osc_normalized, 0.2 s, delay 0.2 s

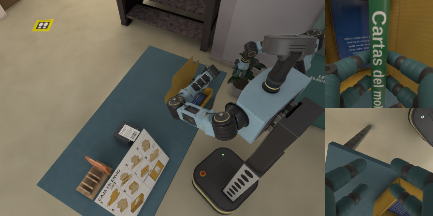R 352 -301 980, 11 0 -99, -70 71 -7, 28, tips 19 -22 131, 19 22 131, -19 22 131, -19 -21 131. L 458 -21 966, 40 9 -91, 89 20 41, 11, tips 18 13 130, 19 -14 131, -19 -14 131, -19 13 131. Base. Camera -121 679 2121, 43 -32 -84, -64 -77 -4

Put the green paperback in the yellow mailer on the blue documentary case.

[0.000, 0.000, 0.000, 0.000, 0.000, 0.000, 0.50, 0.000, 0.000, 0.000, 0.000, 0.000, 0.000, 0.000, 0.000, 0.000, 0.000, 0.000, 0.000, 0.035, 0.009, -0.134, 0.010, -0.038, 0.003, 1.00, 0.000, 0.000, 0.000, 0.000, 0.000, 0.000, 0.000, 0.000, 0.000, 0.000, 0.000, 0.000, 0.000, 0.000, 0.000]
